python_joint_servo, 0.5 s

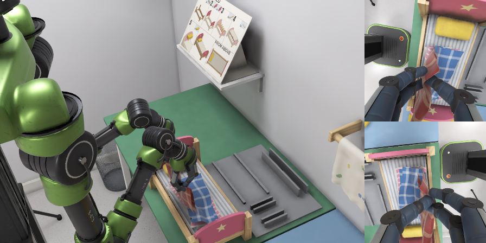R joints -35 -2 126 -21 -89 -152, 423 -33 286, 0 0 -100, -100 -1 0, 0, tips 0 3 142, 12 14 144, -12 1 146. L joints -18 -10 131 -15 -83 -160, 421 140 275, 0 0 -100, 100 9 0, 0, tips 0 7 146, 12 -5 147, -12 -4 148. Torso joints 757. Base. Camera 90 -942 1292, 28 74 -61, 91 -41 -8
right.servo_j([-0.606, -0.042, 2.190, -0.371, -1.546, -2.652])
right.gripper.move(0.000)
right.move_thumb(0.000, 0.003, 0.142)
right.move_index(0.012, 0.014, 0.144)
right.move_middle(-0.012, 0.001, 0.146)
left.servo_j([-0.314, -0.181, 2.291, -0.255, -1.454, -2.797])
left.gripper.move(0.000)
left.move_thumb(0.000, 0.007, 0.146)
left.move_index(0.012, -0.005, 0.147)
left.move_middle(-0.012, -0.004, 0.148)
torso.move(0.757)
base.move(0.000, 0.000, 0.000)

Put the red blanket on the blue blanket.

right.servo_j([-0.628, -0.082, 2.200, -0.383, -1.525, -2.622])
right.move_thumb(0.000, 0.019, 0.132)
right.move_index(0.012, 0.006, 0.141)
right.move_middle(-0.012, -0.016, 0.137)
left.servo_j([-0.326, -0.220, 2.294, -0.264, -1.422, -2.777])
left.move_thumb(0.000, -0.018, 0.131)
left.move_index(0.012, 0.014, 0.136)
left.move_middle(-0.012, 0.017, 0.136)
